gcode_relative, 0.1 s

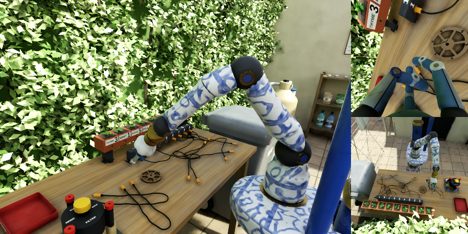R 609 225 128, 65 -4 -76, -76 6 -65, 24, tips 0 29 102, 13 8 147, -13 8 147. Base. Camera -19 794 602, 56 -76 -32, -79 -61 4

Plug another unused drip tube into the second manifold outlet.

G91 G1 X0.0 Y0.0 Z0.0 A0.0 B0.0 C0.0 S24.0
M100 (base) 0.0 8.5 0.0
